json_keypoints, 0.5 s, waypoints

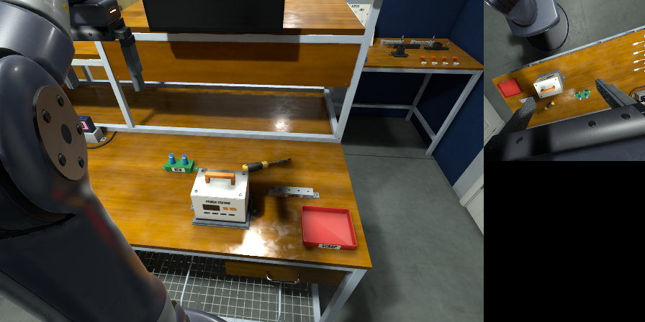R 374 135 513, 0 0 -100, 0 100 0, 110. Base. Camera -8 -152 710, 72 11 -68, 13 -99 -3
{"arm": {"points": [373.9, 135.5, 632.7, 374.1, 70.3, 512.8, 374.1, 200.3, 512.6]}, "base": [0.0, 0.0, 0.000]}

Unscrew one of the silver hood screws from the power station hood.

{"arm": {"points": [374.5, 134.3, 632.6, 374.7, 69.3, 512.6, 374.7, 199.3, 512.6]}, "base": [1.1, 34.7, 0.000]}
